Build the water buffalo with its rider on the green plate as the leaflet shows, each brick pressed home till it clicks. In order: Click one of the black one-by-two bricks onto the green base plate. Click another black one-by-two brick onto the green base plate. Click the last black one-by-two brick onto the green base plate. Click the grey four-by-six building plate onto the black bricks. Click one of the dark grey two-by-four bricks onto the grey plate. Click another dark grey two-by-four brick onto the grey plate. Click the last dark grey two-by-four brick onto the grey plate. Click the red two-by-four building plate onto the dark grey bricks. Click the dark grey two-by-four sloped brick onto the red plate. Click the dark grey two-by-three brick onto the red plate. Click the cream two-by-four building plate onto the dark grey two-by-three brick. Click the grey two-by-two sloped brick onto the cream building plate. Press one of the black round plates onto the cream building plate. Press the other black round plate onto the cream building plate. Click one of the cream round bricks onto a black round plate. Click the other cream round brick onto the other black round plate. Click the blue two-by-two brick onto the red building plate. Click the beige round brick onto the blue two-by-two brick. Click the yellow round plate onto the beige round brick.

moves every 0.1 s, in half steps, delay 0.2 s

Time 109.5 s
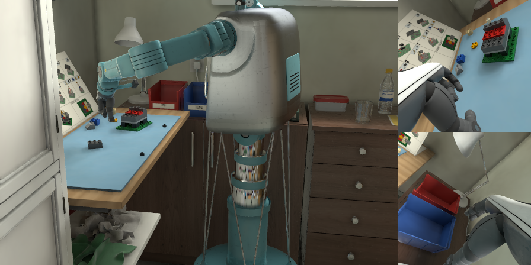C517 R533563835500600500410500544096t515488623i521606624m504606625e597572817 L414616667500600500542500409025t516482607i516426607m506457574e464546590

L477550444500522500500t500497500i500503500m500500499
L489540471500512500500i500501500m500499500
L496526490498506501500t500499500i500502500m500500499
L501514497t500501500i500499500m500500501
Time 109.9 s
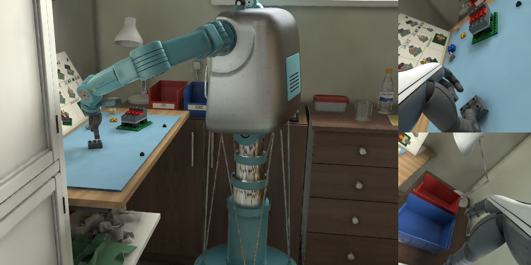C517 R533563835500600500410500544096t515488623i521606624m504606625e597572817 L409625654500600501527500404022t516480606i517427607m506456574e464548590

L500506500t500501500i500501500
Lt501500500i500499500
L500502500
hold
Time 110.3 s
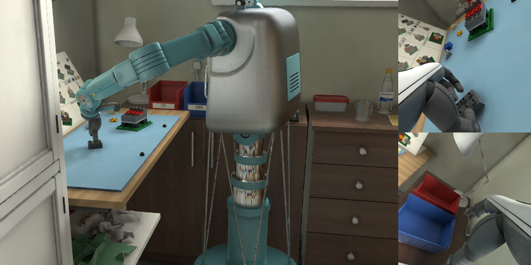C517 R533563835500600500410500544096t515488623i521606624m504606625e597572817 L409628653500600500526500403023t517479606i517427607m506456575e463548590

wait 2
L503506501
L505514501t500497500i500503500
L504518500t500495500i500505500
L502516499
L500512500i500505500
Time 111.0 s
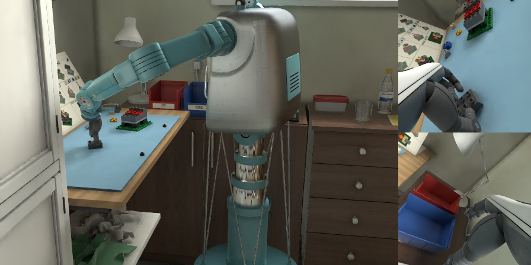C517 R533563835500600500410500544096t515488623i521606624m504606625e597572817 L410629653500600500526500403021t517478606i517428607m506456575e463549591

Lt500502500i500501500
Lt500499499i501503499m500500499
Lt500495498i501506497m500500497
Lt500492498i501508497
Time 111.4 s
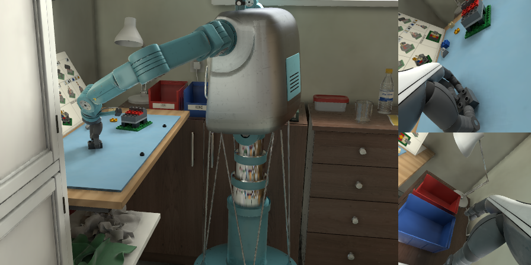C517 R533563835500600500410500544096t515488623i521606624m504606625e597572817 L410631653500600500526500403017t517476606i517432608m506456575e463550591

Lm500500497
L500498500t501491497i501509497m500500497
L500486500m500500497
L501470506502498499500t501491497m500500497
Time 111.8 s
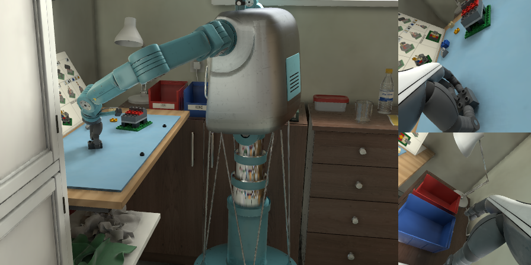C517 R533563835500600500410500544096t515488623i521606624m504606625e597572817 L410631653500600500526500403015t517475606i517433607m506456571e463550591

L513450532502486499500m500500497
L522440559500474500500
L529444578498466501500m500500497
L533456588499462498500
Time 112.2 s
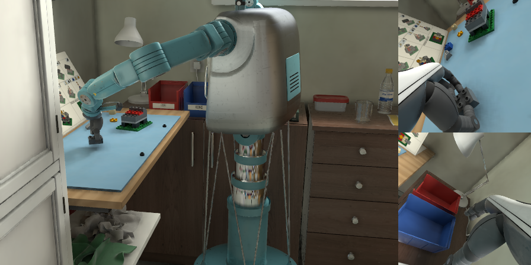C517 R533563835500600500410500544096t515488623i521606624m504606625e597572817 L411624658500600500532500405015t517475606i517432607m506456567e465547589

L535468591502458499500m500500497
L535474596502456499500
L537480602500454500500
L539486610501450502500m500499499
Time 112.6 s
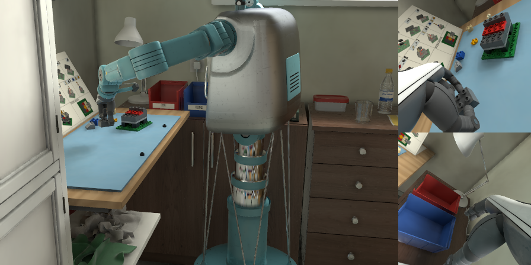C517 R533563835500600500410500544096t515488623i521606624m504606625e597572817 L419615676501600500557499418015t517475606i517432607m506456564e460549594

L540492611501448502500
L538498604501450502500
L533506588501458502500
L523514561500472500500
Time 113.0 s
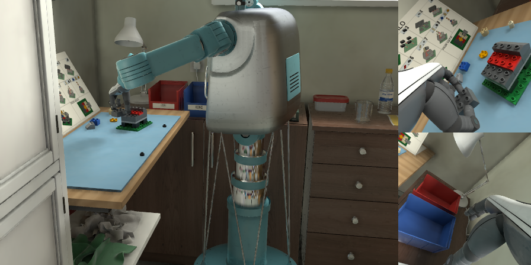C517 R533563835500600500410500544096t515488623i521606624m504606625e597571817 L427613699501600500582500442015t517475606i517432607m506455563e447562614

L514516534500484500500
L506512513
L502508503
L501504502500500500500
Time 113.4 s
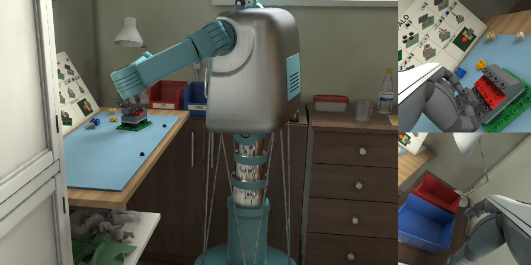C517 R533563835500600500410500544096t515488623i521606624m504606625e597571817 L431615710500600501591500459016t517475606i517432607m506455563e444569626

L500502500
Le498494501
hold
hold
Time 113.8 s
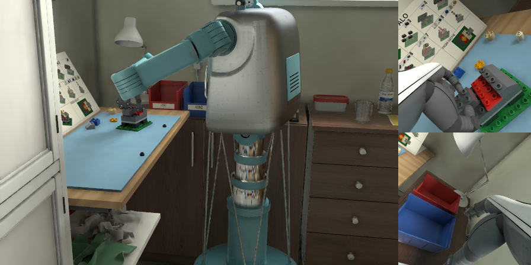C517 R533563835500600500410500544096t515488623i521606624m504606625e597572817 L431616710500600501591500459016t517475606i517432607m506455563e444569626

hold
L499504503500498500500
L501508506
L501508506
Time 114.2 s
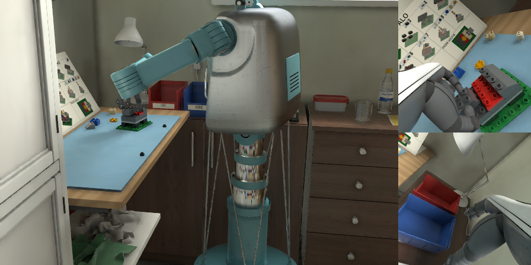C517 R533563835500600500410500544096t515488623i521606624m504606625e597572817 L431616710500600501591500459016t517475606i517432607m506455563e444569627

L501504502
L500504500
L500506500
L500512500
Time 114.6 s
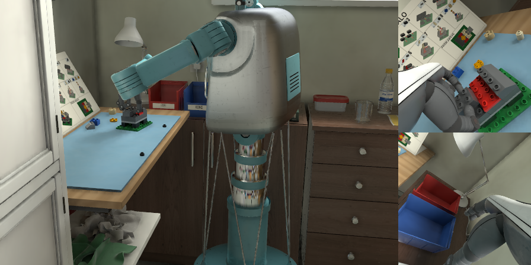C517 R533563835500600500410500544096t515488623i521606624m504606625e597572817 L431617711500600501591500460016t517475606i517432607m506455563e444570627

L502516499
L502522496
L504526495
hold
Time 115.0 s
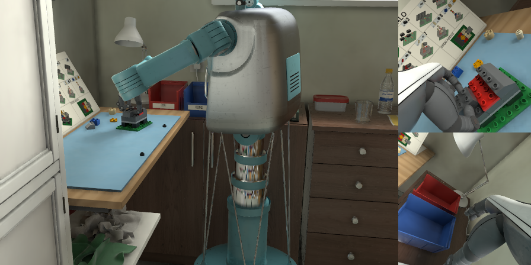C517 R533563835500600500410500544096t515488623i521606624m504606625e597571816 L431619711500600501591501460016t517474606i517432607m506455563e445570627

L504518495
hold
hold
L502504499t500496499i501506499
L500494500t500500501i500501500
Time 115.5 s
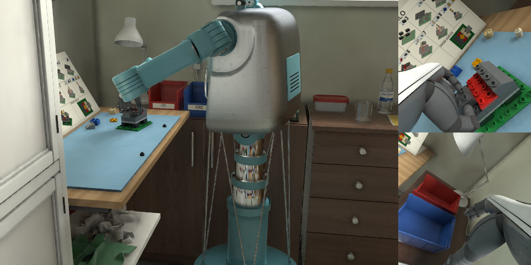C517 R533563835500600500410500544096t515488623i521606624m504606625e597572816 L432620711499600501591501460015t517474605i517431607m506455563e445571627

L498492501t500501500i500499500
L498488501t500502500i500498500
L500480500t500503499i500498500
L497472495497500499500t500503500i500498500
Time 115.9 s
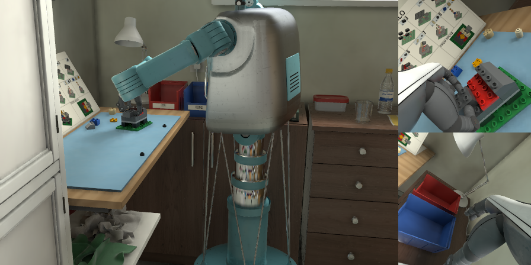C517 R533563835500600500410500544096t515488623i521606624m504606625e597572817 L431618711500600501591500460017t517475606i517430607m506455563e444570627

L478466464497508499500m500500502
L456464428500516500500t499502500i499497500m500501506e516444411
L442472402500522500500t498507502i498492501m500500506e533432386
L439480392500524500500t498508503i498492502m500500506
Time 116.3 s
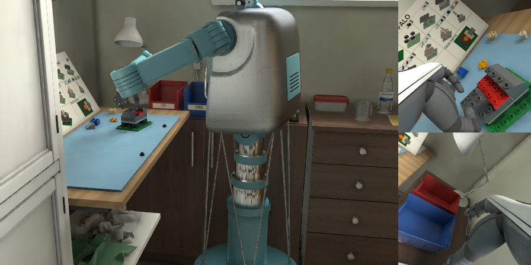C517 R533563836500600500410500544096t515488623i521606624m504606625e597572817 L427612704500600499589500455021t517478606i517428607m506456565e445564619

L436490391500524500500i499494502m500500506
L436498391502524499500
L435504390502524499500
L434506388500526500500
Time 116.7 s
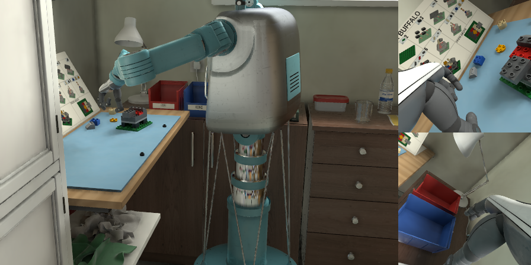C517 R533563835500600500410500544096t515488623i521606624m504606625e597572816 L414609681500600500580500440033t515486609i515420610m506456573e456551597

L435510390500526500500m500500501
L436516391500526500500
L436520391500524500500
L436524391500524500500
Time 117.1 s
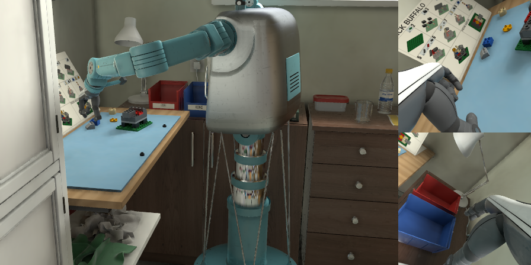C517 R533563835500600500410500544096t515488623i521606624m504606625e597572816 L400611658500600500567500426033t515486609i515420610m506456574e464546590

L437532393498526501500
L440538398498526501500
L446546409500522500500
L456550424500518500500
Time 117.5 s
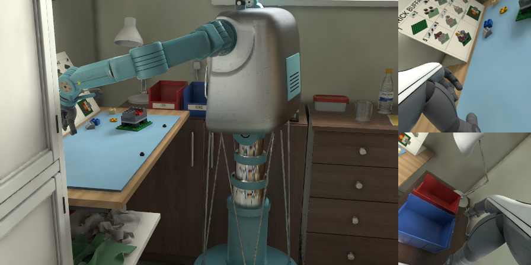C517 R533563835500600500410500544096t515488623i521606624m504606625e597572816 L386617635500600500553500415033t515486609i515420610m506456574e461549592

L470544451498512501500
L484534474e479518527
L495522489e491506512
L498512497498500501500e496502505
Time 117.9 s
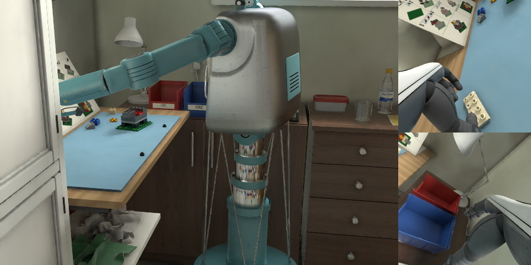C517 R533563835500600500410500544096t515488623i521606624m504606625e597572817 L380627624500600500545500411033t515486609i515420610m506456574e455556600

hold
L500502500
hold
hold
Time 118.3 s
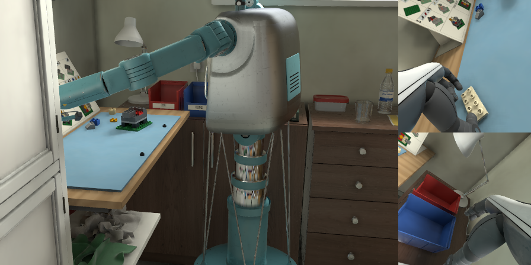C517 R533563835500600500410500544096t515488623i521606624m504606625e597572817 L380628624500600500545500411033t515486609i515420610m506456574e454557601

hold
L502506499500502500500
L504510500
L503516501
L503516501
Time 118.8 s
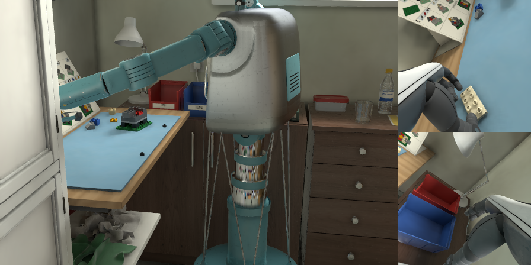C517 R533563835500600500410500544096t515488623i521606624m504606625e597572817 L380629624500600500545500410033t515486609i515420610m506456574e454557601

L501512502
L500506500t501497498i501503498
Lt501495497i501505498
L500506500t501495498
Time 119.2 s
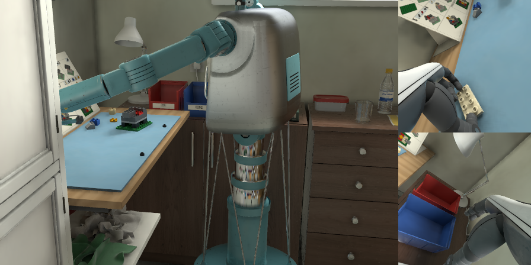C517 R533563835500600500410500544096t515488623i521606624m504606625e597572817 L380631624500600500545500410032t515486609i516421609m506456574e454558602

Lt500500501i500501500
L500504500t499498500i500503500m500500499
Lt500496500i501505499m500500497
Lt500494499i501506499
L500502500m500500497
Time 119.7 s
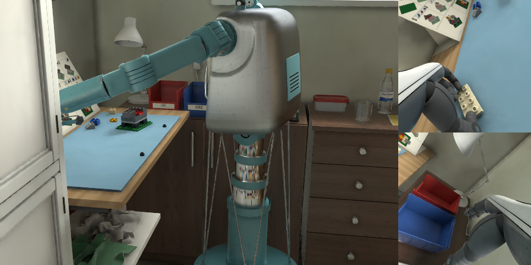C517 R533563836500600500410500544096t515488623i521606624m504606625e597572817 L380631624500600500545500411030t516484608i516422608m506456573e454558602

L500488500m500500497
L502470503m500500497
L512444523500494500500
L528428549500488500500m500500497
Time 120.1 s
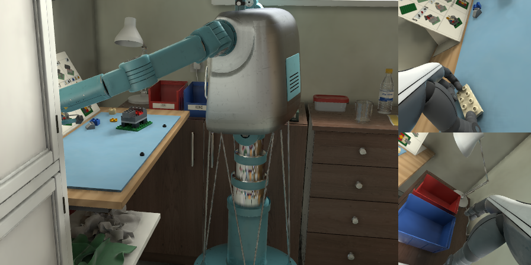C517 R533563835500600500410500544096t515488623i521606624m504606625e597572817 L380629624500600500545500410030t516484608i516422608m506456569e455557601

L545428573500484500500
L555436590503480501500
L562448605503476501500m500500497
L563458611502476499500
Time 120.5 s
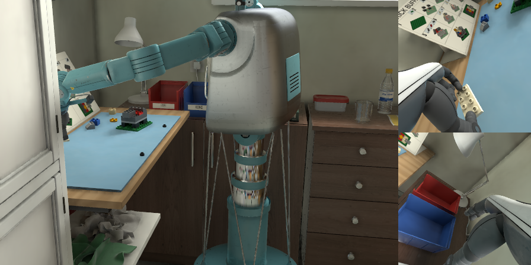C517 R533563835500600500410500544096t515488623i521606624m504606625e597572817 L389615638499600499554500416030t516484608i516422608m506456567e463547591

L564468613502476499500
L564474613502474499500m500499498
L567480614502474499500
L565486615502474499500
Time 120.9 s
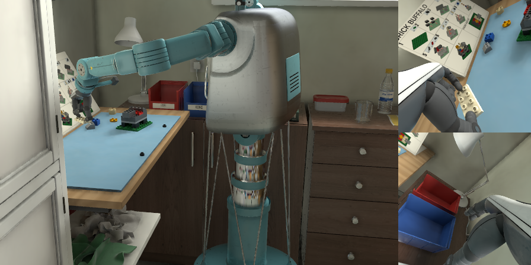C517 R533563835500600500410500544096t515488623i521606624m504606625e597572817 L402607661500600499568500427030t516484608i516422608m506456564e464545589

L564490613502474499500e448528553
L564496613502474499500e440536570
L564500613501474502500e435546589
L564508613500474500500e435556608
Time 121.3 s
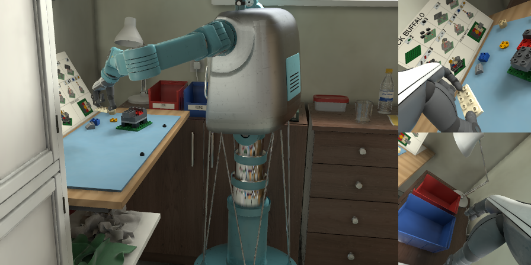C517 R533563835500600500410500544096t515488623i521606624m504606625e597571817 L416605685500600500581500441030t516484608i516422608m506455563e454551599

L559514604500476500500e445554613
L551520588500478500500e461550608
L537524560500486500500e480538578
L521524534500492500500e492524545
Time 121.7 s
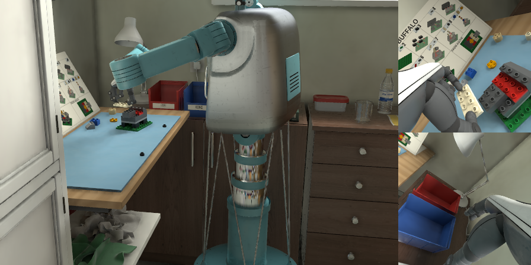C517 R533563836500600500410500544096t515488623i521606624m504606625e597571817 L429608706500600500590500456030t516484608i516422608m506455563e443562622

L508516514
L505510504
L500506500
hold
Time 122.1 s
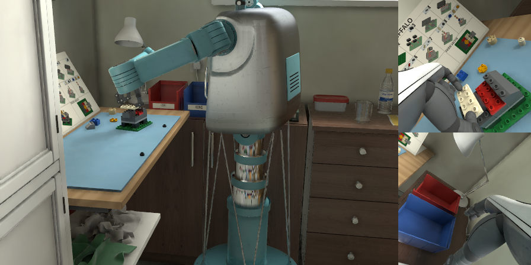C517 R533563835500600500410500544096t515488623i521606624m504606625e597571816 L432611711500600500591500459030t516484608i516422608m506455563e442566628

hold
L500500500
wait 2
L500504500500498500500
L502506499
L502508499500498500500
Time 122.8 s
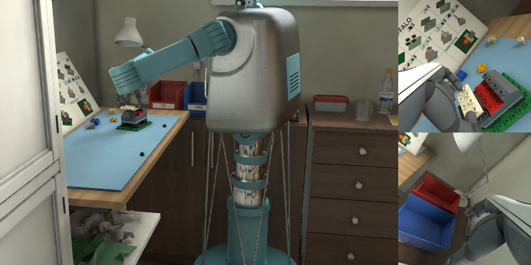C517 R533563835500600500410500544096t515488623i521606624m504606625e597571816 L431612711500600500591500459030t516484608i516422608m506455563e442566628

L500508500
L502512499
L503518498
L505524497
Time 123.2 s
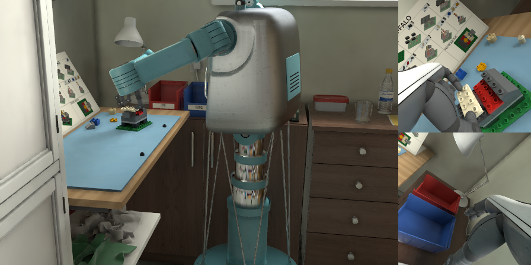C517 R533563835500600500410500544096t515488623i521606624m504606625e597571816 L432613711500600500592500460030t516484608i516422608m506455563e443567628

L506528494
hold
L504524495
hold
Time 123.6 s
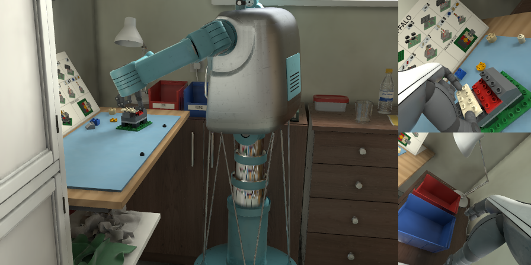C517 R533563835500600500410500544096t515488623i521606624m504606625e597571816 L432614711499600501592502460030t515483607i516421608m506455563e443567628

hold
L501516497
L499512498t501497500i501505499
L500508500t500499500i500502500
L500506500t499500500i500499501
L500498500t499501500i499498503
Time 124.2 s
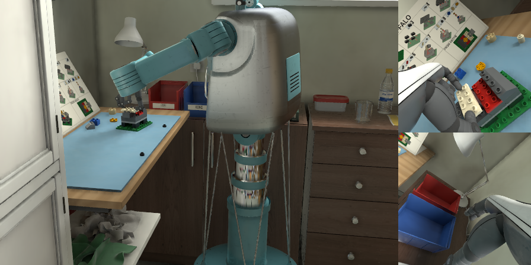C517 R533563835500600500410500544096t515488623i521606624m504606625e597572816 L432614711499600500592501460030t516483607i516421607m506455563e443567628

L498490501t499502501i499497504
L498484501t499503502i499496505
L498482501t500503503
Lt500503504i500500501m500501504
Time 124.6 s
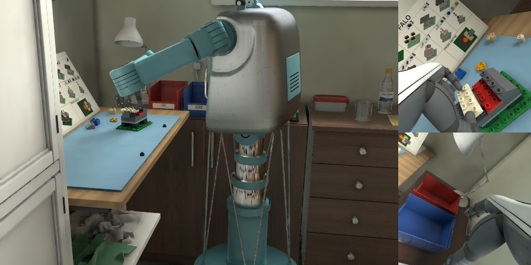C517 R533563835500600500410500544096t515488623i521606624m504606625e597571817 L432613711500600500592500460032t515484607i515419611m506455563e442567628

L500496500m500501506
hold
Lm500500506
L498498501t501497496i501503496m500500506
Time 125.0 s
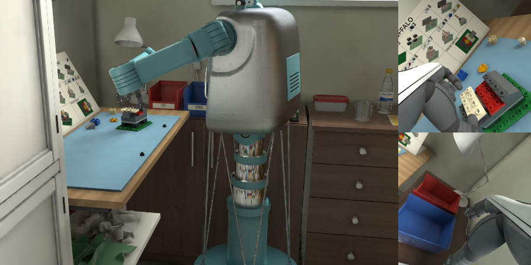C517 R533563835500600500410500544096t515488623i521606624m504606625e597571817 L432611711500600500592500460036t514488611i515418612m506456567e442566628

L491490501500496500500t502491495i502509495
L475482501500490500500t502488495i502512496m500500503
L441484503500478500500t502489498i502511499
L408492502500464500500t501490499i501510500e488488526
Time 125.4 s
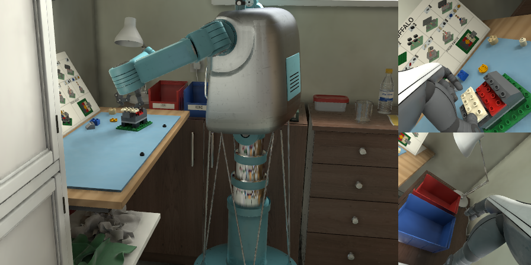C517 R533563835500600500410500544096t515488623i521606624m504606625e597571817 L430609711500600500593500462028t516483608i516424608m506456574e442565629

L383510504500454500500i500505500e488494538
L374528504500452500500i500505500e491504550
L385548504501456502500t501496500i501505500e496516551
L408560502501464502500t500505500i501503499e500520549
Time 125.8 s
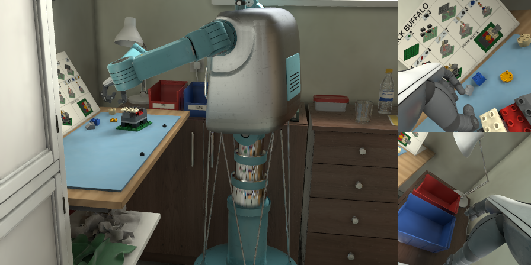C517 R533563835500600500410500544096t515488623i521606624m504606625e597571817 L410609712501600500599499488011t517471606i517434608m506456574e439564637

L443558502501478502500t500502499i501505498m500500498
L472544501499490503500t500499500i500501500m500501500
L491528501m500500501
L498516501t500496500m500500501
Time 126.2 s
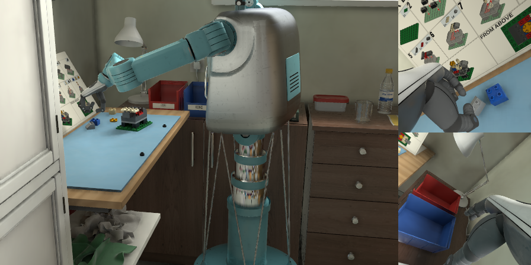C517 R533563835500600500410500544096t515488623i521606624m504606625e597572817 L394620713501600500599499510010t517473606i518439607m506456573e440568645

Lt500500499i500501500
Lt500498499i500504499m500500498
Lt500501500i500501500m500499500
Lt500498500i500502499m500500499
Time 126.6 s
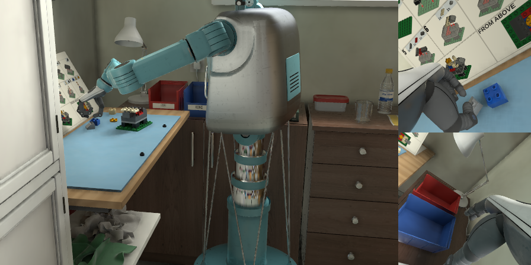C517 R533563835500600500410500544096t515488623i521606624m504606625e597572817 L393623713500600500599500511006t517469606i518439608m506457574e440569645

Lt500499501i500498501m500500501
Li500498500
L500502500
L502512499
L502522496
L501524497
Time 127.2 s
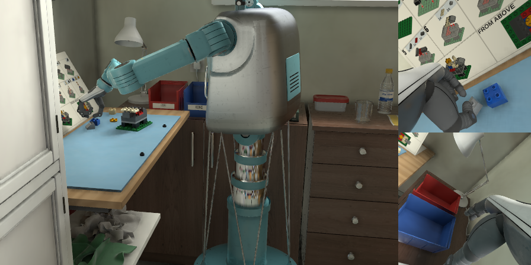C517 R533563835500600500410500544096t515488623i521606624m504606625e597572817 L393624713500600500599500511004t517467607i518439608m506457574e440569645

L500522500502500499500
hold
L500504500
hold
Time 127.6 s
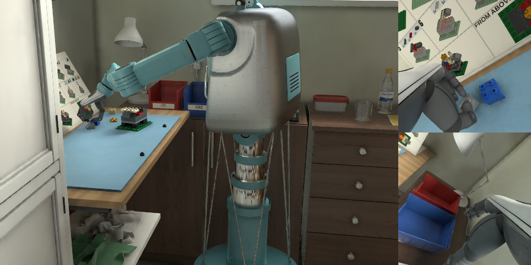C517 R533563835500600500410500544096t515488623i521606624m504606625e597572817 L393628712500600500599500511004t517467607i518439607m506457574e441571645

Lt500495500i500505501
hold
Li500505500
Li501506500
L500502500t500503499i500502499
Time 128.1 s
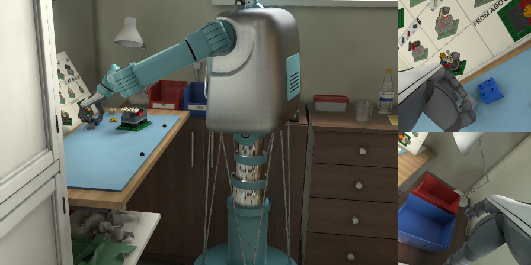C517 R533563835500600500410500544096t515488623i521606624m504606625e597572817 L393628712500600501599500511000t517463607i518443608m506457574e441571645

Lt501500498i501503498m500500498
L500502500i501503497m500500497
L500498500t501497498m500500497
L502496499i500503499m500500497
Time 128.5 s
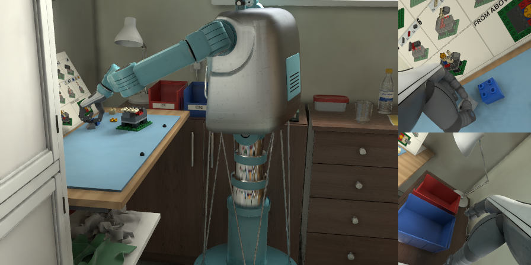C517 R533563835500600500410500544096t515488623i521606624m504606625e597572817 L393628712500600501599500511000t518465606i519445608m506457573e441571645

L502498496m500500497
L504500491t500497499m500500497
L507500484t500496499m500500497
L510500482
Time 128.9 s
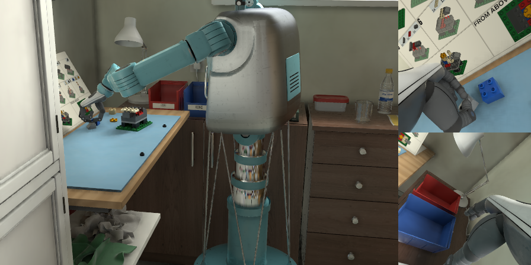C517 R533563835500600500410500544096t515488623i521606624m504606625e597572817 L394628712500600501599500511000t518465606i519445608m507456569e441571644

L509500480m500500497
L509500485
L506500487
L503500493
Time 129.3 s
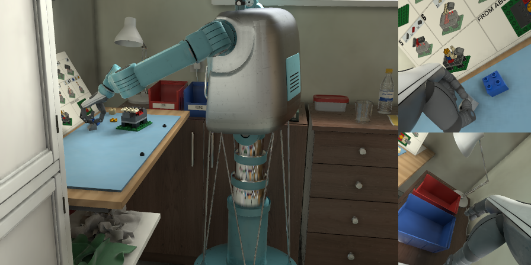C517 R533563835500600500410500544096t515488623i521606624m504606625e597572817 L395628708500600501599500511000t518464606i519445608m507456566e442571640

L501500497
hold
hold
L500500500498500501500t500498499i500502499
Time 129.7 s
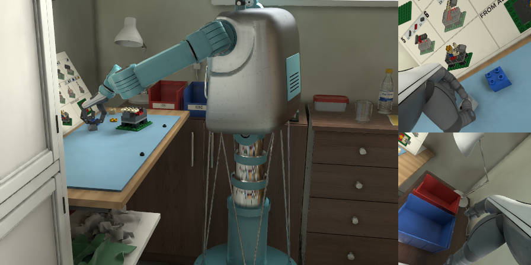C517 R533563835500600500410500544096t515488623i521606624m504606625e597572817 L396628707500600501599500511000t518464606i519445608m507456565e442571639

Lt500500499i500501500
Lt500501500i500499500
L501498502t500502500i500498500
L501490502t500503500i500497500
